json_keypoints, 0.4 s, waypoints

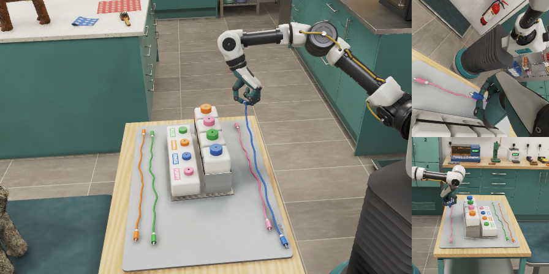R 461 -471 1034, 32 9 -94, -82 52 -23, 1, tips 18 34 106, 19 56 109, 7 45 63, -10 43 56, -22 41 51. Base. Camera 1056 600 1741, -32 -76 -57, -91 40 -3
{"arm": {"points": [422.2, -482.0, 1147.1, 469.7, -476.9, 1036.5, 452.1, -465.8, 1031.5], "thumb": [17.6, 34.2, 106.3], "index": [18.9, 56.2, 108.8], "middle": [6.5, 44.7, 62.8], "ring": [-10.3, 42.8, 55.7], "little": [-21.8, 41.3, 51.0]}, "base": [0.0, 0.0, 0.000]}

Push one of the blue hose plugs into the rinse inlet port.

{"arm": {"points": [424.4, -493.4, 1156.1, 491.4, -463.6, 1060.5, 476.4, -451.3, 1055.9], "thumb": [21.6, 58.2, 91.3], "index": [25.9, 28.2, 84.8], "middle": [6.6, 44.8, 62.8], "ring": [-10.6, 42.3, 56.2], "little": [-21.0, 40.4, 51.7]}, "base": [0.1, 0.2, 0.000]}
